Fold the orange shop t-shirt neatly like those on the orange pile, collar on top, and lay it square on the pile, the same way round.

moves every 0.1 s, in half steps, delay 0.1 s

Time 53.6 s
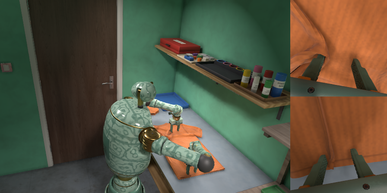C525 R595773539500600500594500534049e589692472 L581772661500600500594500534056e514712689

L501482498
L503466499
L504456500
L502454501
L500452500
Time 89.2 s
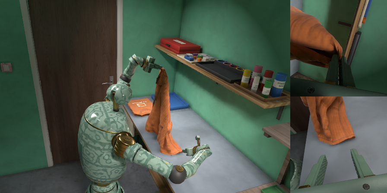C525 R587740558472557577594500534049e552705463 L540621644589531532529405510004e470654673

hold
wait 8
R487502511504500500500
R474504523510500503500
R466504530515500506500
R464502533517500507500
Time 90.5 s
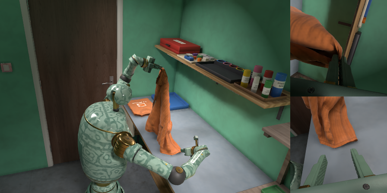C525 R582741562471552581594500534049e551708463 L540621644589531532529405510004e470654673

R461504536519500508500
R457506538520500506500
R454506539520500506500
R453504541521500507500
R454504539521498507500
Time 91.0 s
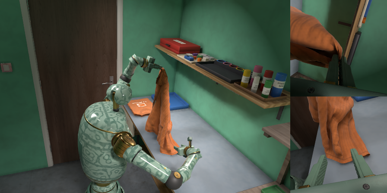C525 R571742573469535588594500534049e548718465 L540621644589531532529405510004e470654673

R457506538520500509500
R460504538519500508500
R463504532518500505500
R467504528516500504500
R472504523512500504500
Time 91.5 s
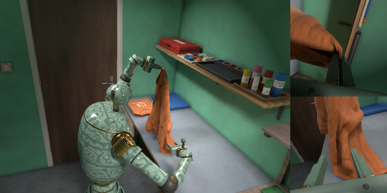C525 R561744582467518593594499534049e544729468 L540621644589531532529405510004e470654673

R484500514507500504500
R494500503
hold
hold
R484500501500504500500
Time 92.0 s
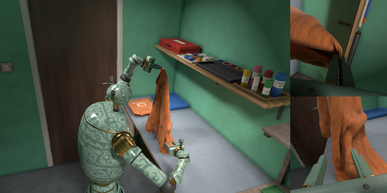C525 R559744584466514593594500534049e543731469 L540621644589531532529405510004e470654673

R469500504501508498500
R458500507503510499500
R456500511502512501500
R452502513502514501500
R453502516502516501500
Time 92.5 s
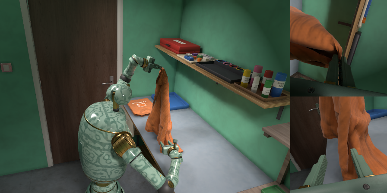C525 R548745587476513596597499524049e539733465 L540621644589531532529405510004e470654673

R452502518502516501500
R452500522502516501500
R452498527502516501500
R453496529503514499500e564424541
R461498531503514499500
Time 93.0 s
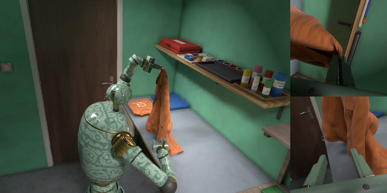C525 R535745594490511599600500510049e547723469 L540620644589531533529405510004e470654673

R465506536500514500500
R467506541500514500500
R468502544500514500500
R471502541500512500500
R476502541500510500500
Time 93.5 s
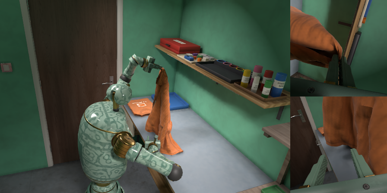C525 R527746605503511599600500497049e553721486 L540621644589531532529405510004e470654673

R481500540500510500500
R484498535500508500500
R490500519
R494500506500502500500
hold
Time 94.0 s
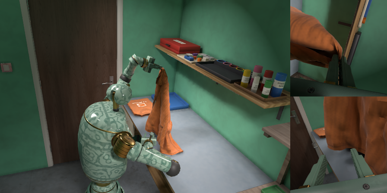C525 R523747612509511599600500491049e552724496 L540621644589531532529405510004e470654673

hold
R500498500
R500492500 L496492498
R500482500501500498500e492490494 L495480497e487480500
R498470499e483482489 L495470497e480466499
R496460498e480472487 L492460498499500497500e479458498
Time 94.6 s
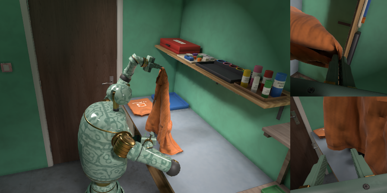C525 R524744612509510599600499491049e550722495 L539618644589531532529405510004e467650673

R496456498e483466489 L496454500e482456495
R501448498e487458491 L498446499e486450493
R501448498e489458492 L498448499e489452492
R498454499e488460493 L498454499e489456494
R497460501e487462495 L498458499e491460495
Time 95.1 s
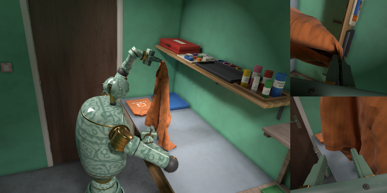C525 R523731612509510599600499491049e547711492 L538605643590530532528405510004e463637671

R499458502e487460495 L498458499e491458495
R500456500e488458496 L498456499e491458495
R499460497e489460494 L498458499e493460496
R498460499e489462494 L500458500e494460494
R500460500e488462496 L500460500e493460496
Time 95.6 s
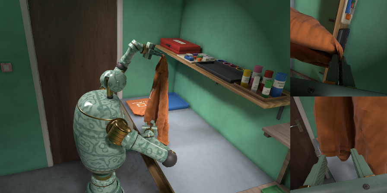C525 R523720612509510599600499491049e543700491 L538594643590530532528405510004e461626670

R500460500e488460496 L500458500e493460496
R498458499e490460497 L499458497e493458496
R498458499e490460497 L499458497e496458495
R500458500e490458497 L500456500e496458495
R500456500e490458497 L500456500e496458495
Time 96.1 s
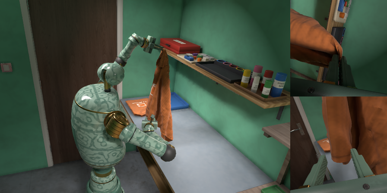C525 R523708612509510599600499491049e541689490 L539582643590530532528405510004e460615669

R498458499e490460497 L500458500e495458497
R498458499e491460495 L500458500e495458497
R501458498e493460496 L500456500e496458495
R500462500e492464498 L500462500e497462496
R500470500e488472496 L500470500500500500500e495466502
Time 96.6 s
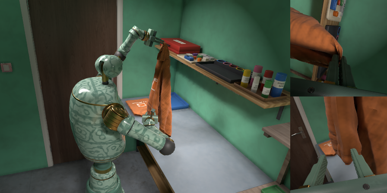C525 R523697612509510599600499491049e539678489 L539571644590530532528405510004e459604668

R498482499e487482495 L500482500e496476503
Re492494498
hold
R500498500
hold
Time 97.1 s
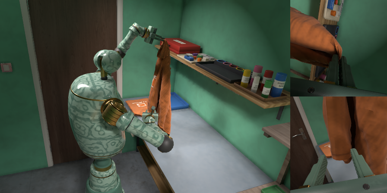C525 R523694612509510599600499491049e537676489 L540568644590531532529405510004e458601669

hold
hold
hold
R500498500
hold
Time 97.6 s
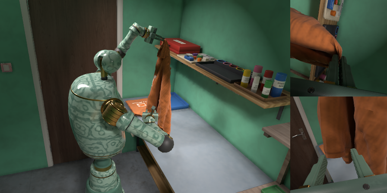C525 R523694612509510599600499491049e537676489 L540568644590530532529405510004e458601669

hold
hold
hold
hold
hold
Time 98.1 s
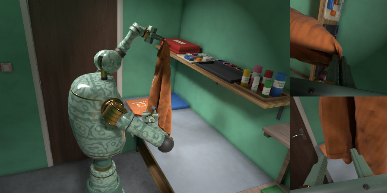C525 R523694612509510599600499491049e537676489 L540568644590530532529405510004e458601669

hold
hold
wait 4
R499498497
R504500488500498500500 L499498502500494500500
R508500477499496502500 L500498504500488500500
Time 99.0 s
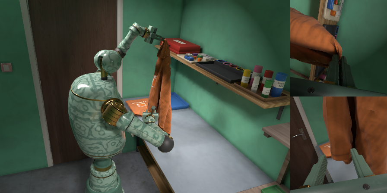C525 R524694611508510599600499492049e537676488 L539568644589531534529405511004e458600668

R509500471499494502500 L503498504500486500500
R510500469500494500500 L503498504500484500500
R512500468500494500500 L502498505500482500500
R514498469500494500500 L499498506501482498500
R515500467498492499500 L498498508501482498500
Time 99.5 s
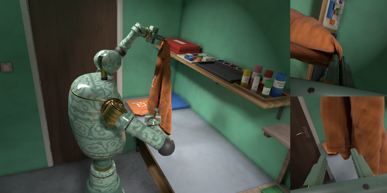C525 R527694603503511599600500497049e537675478 L540568646583531547527405515004e460596665

R517502468498492499500 L501498507500480500500
R520500467500492500500 L501498507500478500500
R521500468500492500500 L501498507500478500500
R522500471500492500500 L501500507500478500500
R522502475499492502500 L500500509500476500500
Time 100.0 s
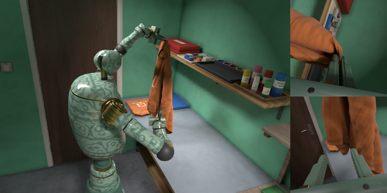C525 R532694594495512599600500505049e534675469 L541568648572531562524405520004e462591660

R524502481499490502500 L501498507501476498500
R526500485500490500500 L499498506501476498500
R527500487500492500500 L499500506500476500500
R529500493498492499503 L499498506500476500500
R529502497498490499500 L499498506500476500500
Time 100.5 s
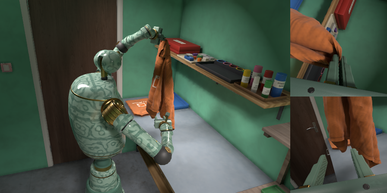C525 R540695590487512598599500513052e531677466 L541568650556530577518405524004e464585654

R530502500500490500500 L499498506500476500500
R532500499500492500500 L501500507500476500500e498468465
R532500499500492500503 L499500506500478500500
R531500501498492499500 L497498505498478499500
R530502503498492499500 L497498505498478499500e506480463
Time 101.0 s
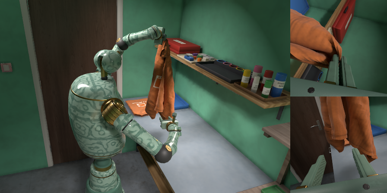C525 R548695590478513597598500522055e533677471 L541569653537531587512405528004e466578644

R532502503498492499500 L500500504500478500500e504478459
R532502503500492500503 L499500502500480500500
R531502505500492500500 L498498504500482500500e508486464
R530502507498494499500 L498500504500482500500
R527500510498494499500 L498500504500482500500
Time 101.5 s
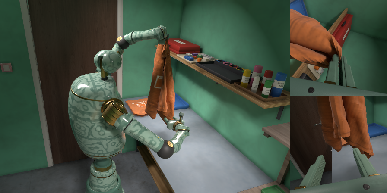C525 R557696591471513595596500529058e536676479 L541569654520531593507405530004e468574634

R525500509500494500500 L499498502501484498500
R525502509500494500500 L499498502501486498500
R522502509498496499503 L498498504502488501500
R512500507498498499500 L497500501
L498500499500498500500
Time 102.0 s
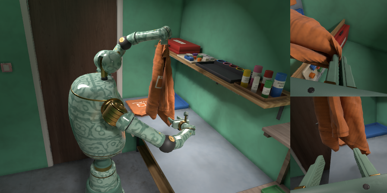C525 R563696594467514593594501534061e538674486 L541569655509530595503405530004e471574629

hold
hold
L498498499
hold
hold
hold
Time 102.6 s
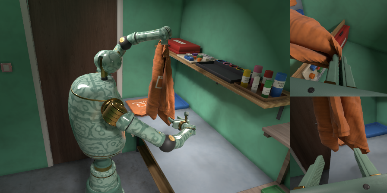C525 R563696594467514593594500534061e538674486 L541569655509531595503405531004e471574628

hold
hold
hold
hold
hold
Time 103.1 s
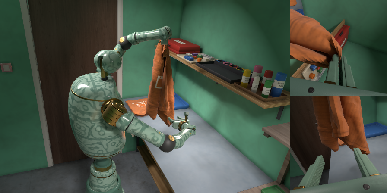C525 R563696594467514593594500534061e538674486 L541569655509531595503405531004e471574628

hold
hold
hold
hold
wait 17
R493500510502506501500
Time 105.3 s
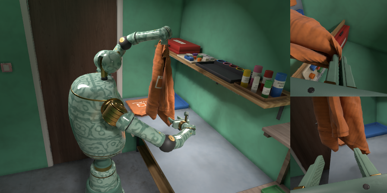C525 R563696594467514593594500534061e538674486 L541569655509531595503405531004e471574628

R485500519503512499503
R481502524503514499500
R479502527503518499500
R477502531504520500500
R476500533504520500503
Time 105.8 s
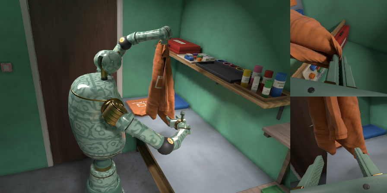C525 R559697600479512597598500522064e535679485 L541569655509531595503405531004e471574628

R475502534502522501500
R475502534502522501500
R475502534504522500500
R476502533504522500503
R478502529504520500500
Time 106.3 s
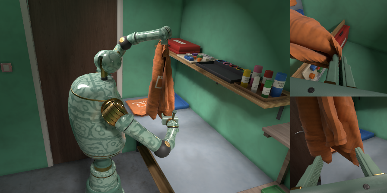C525 R553698609498509600600500502070e532684487 L541569655509531595503405531004e471574628

R479500527503518499500
R481502524503516499500
R485500519503514499500
R490500510
R496498503500504500500
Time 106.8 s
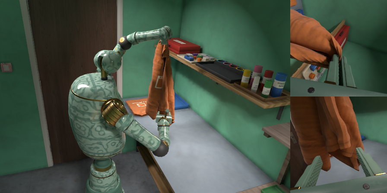C525 R548699616513507599599500487070e531685491 L541569655509531595503405531004e471574628

hold
R500500500500500500500
hold
R498500499
R500498500500500500497
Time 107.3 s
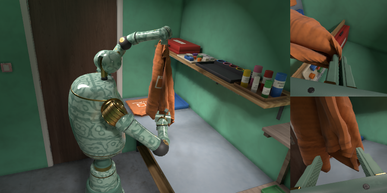C525 R548699616514507599599500486070e531685491 L541569655509531595503405531004e471574628

R507498504500500500497
R513496509500500500496
R518494514
R517494518
R514496521
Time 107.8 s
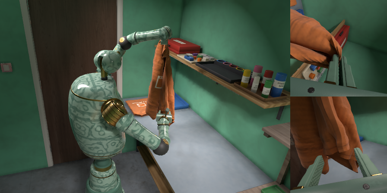C525 R551698618514507599599500486063e531684494 L541569655509531595503405531004e471574628

R508496523500500500497
R507496524
R506498528
R504500527
R502498526
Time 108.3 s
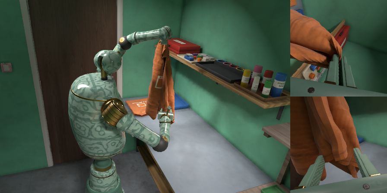C525 R553697625514507599599500486060e530684502 L541569655509531595503405531004e471574628

R500498525
R500498521
R501500512
hold
R498500499
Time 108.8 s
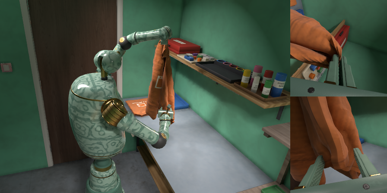C525 R554697631514507599599500486060e529684507 L541569655509531595503405531004e471574628

R498498499498500499497
hold
R498498499500500500497
R498500499500500500497
R498500499500500500497
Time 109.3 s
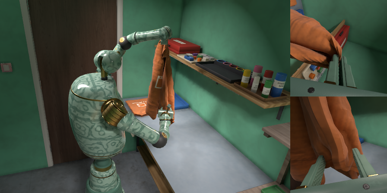C525 R554697631514507599599500486054e530683506 L541569655509531595503405531004e471574628

R498500499500500500497
R498500499500500500497
R500498500500500500497
R500498500500500500497
R498498499500500500497
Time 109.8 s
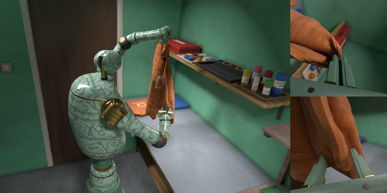C525 R554697631514507599599500486047e530683506 L541569655509531595503405531004e471574628

R498500499500500500497
R500500500500500500497
R500498500500500500497
R498498499500500500497
R498500499500500500497
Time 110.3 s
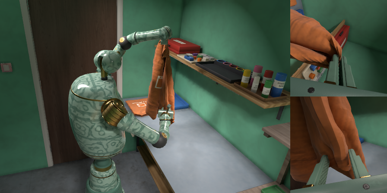C525 R554697631514507599599500486039e530683506 L541569655509531595503405531004e471574628

R498500499500500500497
R498498499500500500497
R500498500500500500497
R500498500500500500497
R498500499500500500497
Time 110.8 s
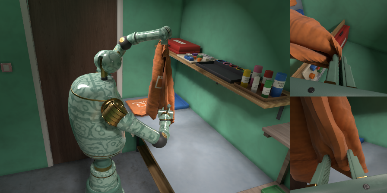C525 R554697631514507599599500486032e530683506 L541569655509531595503405531004e471574628

R498500499500500500497
R498498499500500500497
R500498500500500500497
R500498500501500498497
R498500499501500498497
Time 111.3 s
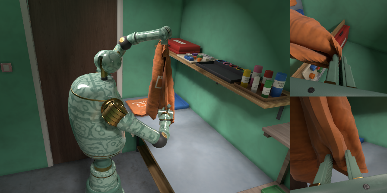C525 R554697631514507599599500486024e530683506 L541569655509531595503405531004e471574628

R498500499500500500497
R498498499500500500497
R500498500500500500497
R500500500500500500497
R498500499500500500497
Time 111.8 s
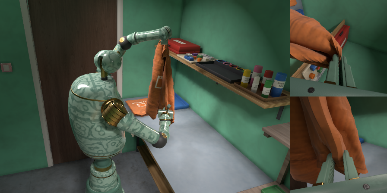C525 R554697631514507599599500486017e530684506 L541569655509531595503405531004e471574628

hold
R498498499
R500498500500500500497
hold
R498498499500500500497
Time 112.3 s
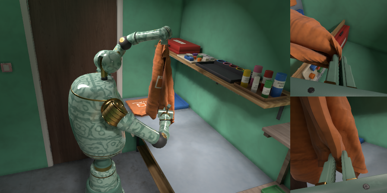C525 R554697631514507599599500486012e530684506 L541569655509531595503405531004e471574628

hold
R500500500500500500497
R500500500
R498498499500500500497
R498498499
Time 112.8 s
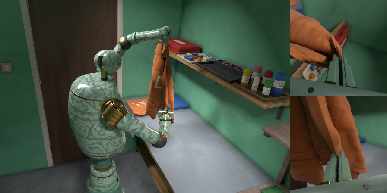C525 R554697631514507599599500486002e530683506 L541569655509531595503405531004e471574628

hold
R498500499500500500507
hold
hold
R500498500
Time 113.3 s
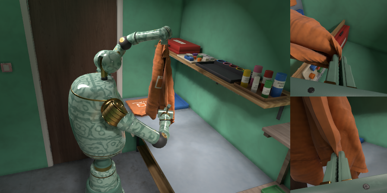C525 R554697631514507599599500486003e530683506 L541569655509531595503405531004e471574628

hold
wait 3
R505496487497494501500 L498500499500502500500
R510494476494490499500 L500502500501506498500
R514492469490488497500 L501502498501508498500
R512492468489486499500 L500502500500510500500
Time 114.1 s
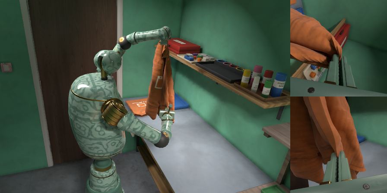C525 R556696626509511599600499491003e534679503 L541569655512531594504405530004e470574630

R513490466488484501500 L500502500500510500500
R514488465489484499500 L499502502500510500500
R513488462488484498500 L500504500500510500500
R514486460488484498500e526450477 L500504500501510498500
R514484460487482500500e523448478 L500504500500510500500
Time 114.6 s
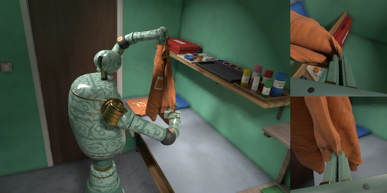C525 R560693617495522597600498506003e541667495 L542571655522530593507405530004e467574636

R515482458487482500500 L500504500500512500500
R514482456485480499500 L500504500500512500500
R514478456485480499500 L500504500500512500500
R515478454486480497500 L500504500500512500500
R514476453484480496500 L500504500500512500500
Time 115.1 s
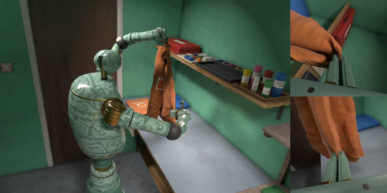C525 R564688605478535591597498524003e546656490 L542572655532531590511405529004e465576642

R515474451484484496500 L500504500501514498500
R516472449484488492500 L500506500501514498500
R516470448485494485500 L500506500500514500500
R518466449485500481500 L500504500500514500500
R520462445487504477500 L500504500500514500500
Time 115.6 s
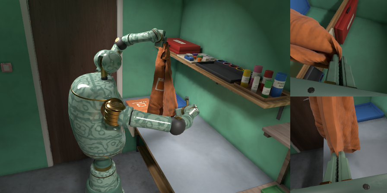C525 R569680591476550583594492532003e548642482 L543574655544531585514405527004e462580649

R521458443486506475500 L500506500500514500500
R521456443485506476500 L501506498500514500500
R521452443485506476500 L501506498501516498500
R519450442485504476500 L500506500501516498500
R519448442485504476500 L500504500500514500500
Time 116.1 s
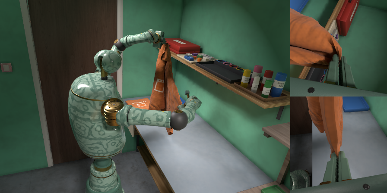C525 R575668575493564577592475529003e545626469 L543576655555531577518405525004e459584656

R518446444486506475500 L500504500500514500500
R517444446486506475500e475440466 L501506498500516500500
R516444449485506476500 L499506497500516500500
R515444451485506476500 L498506499500516500500
R514444456485506476500 L500506500501514498500
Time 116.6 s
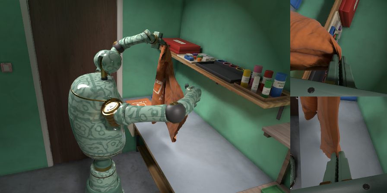C525 R579653561513572568586458528003e538612460 L544578655566531569522405522004e457589661

R514444457485506476500 L500504500501514498500
R512444461487508477500 L500506500500514500500
R510444464490512476500 L501506498500514500500
R508444468493514478500 L499504497500514500500
R510444469494514477500 L499504497500514500500
